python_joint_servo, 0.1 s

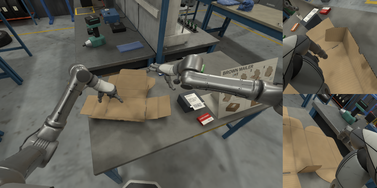R joints 59 51 -71 109 48 -40 30, 669 -70 187, 14 11 -98, 62 76 17, 104, tips 6 -39 115, 25 143 112, 6 142 113, -12 143 109. L joints 23 28 -10 113 68 -99 -41, 553 203 130, 0 0 -100, -11 99 0, 74, tips 9 10 133, 16 -112 134, 7 -47 80, -11 -44 72. Torso joints 802. Base. Head 3 49. Camera 134 5 697, 65 4 -76, 6 -100 0
right.servo_j([1.032, 0.885, -1.242, 1.901, 0.839, -0.692, 0.532])
right.gripper.move(0.104)
right.move_thumb(0.006, -0.039, 0.115)
right.move_index(0.025, 0.143, 0.112)
right.move_middle(0.006, 0.142, 0.113)
right.move_ring(-0.012, 0.143, 0.109)
left.servo_j([0.402, 0.495, -0.182, 1.968, 1.188, -1.728, -0.717])
left.gripper.move(0.074)
left.move_thumb(0.009, 0.010, 0.133)
left.move_index(0.016, -0.112, 0.134)
left.move_middle(0.007, -0.047, 0.080)
left.move_ring(-0.011, -0.044, 0.072)
torso.move(0.802)
base.move(0.000, 0.000, 0.000)
head.move(0.059, 0.858)

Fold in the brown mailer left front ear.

right.servo_j([1.057, 0.861, -1.264, 1.888, 0.877, -0.688, 0.493])
right.move_thumb(0.006, -0.037, 0.116)
right.move_index(0.025, 0.139, 0.116)
right.move_middle(0.006, 0.138, 0.117)
right.move_ring(-0.012, 0.139, 0.113)
left.servo_j([0.374, 0.498, -0.160, 1.993, 1.179, -1.713, -0.694])
left.gripper.move(0.065)
left.move_thumb(0.010, 0.003, 0.134)
left.move_index(0.016, -0.103, 0.136)
